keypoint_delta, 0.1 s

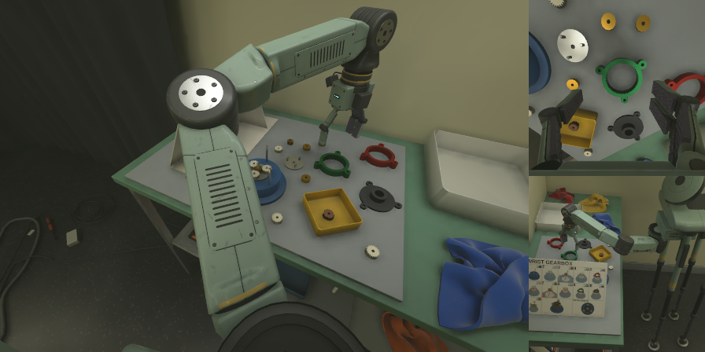R 206 331 489, 0 100 -1, 90 1 44, 95. Base. Head 18 45. Camera 459, 0 71 71, 100 0 0

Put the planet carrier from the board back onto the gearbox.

R563521515475501507529499497 B500500500 E500500
